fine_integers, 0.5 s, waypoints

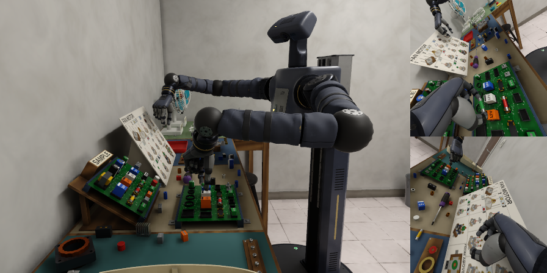R 580 -219 192, 0 0 -100, 50 87 0, 16, tips 15 25 124, 15 68 125, 6 44 74, -10 40 66, -21 39 60. L 488 313 98, 1 1 -100, -15 99 1, 20, tips 15 -22 124, 15 -71 125, 7 -44 64, -10 -43 57, -22 -42 52. Base. Camera 594 1064 401, -15 -97 -21, -99 16 -3
57979,-21944,19218,8159,30333,43,1622,1504,2473,12390,1529,6836,12526,645,4354,7407,-980,3993,6596,-2145,3866,5964,48759,31338,9756,-2418,31187,97,2036,1503,-2212,12404,1467,-7077,12547,663,-4420,6445,-1037,-4253,5711,-2153,-4159,5201,0,0,0

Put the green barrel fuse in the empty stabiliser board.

57980,-21942,19213,8160,30329,41,1603,1567,2477,12388,1521,6808,12519,635,4370,7395,-984,3989,6587,-2124,3862,5971,43386,26064,6689,2168,31300,44,515,1527,-2910,12315,1568,-6356,12415,661,-4422,6435,-1009,-4196,5726,-2128,-4120,5255,-1,0,0
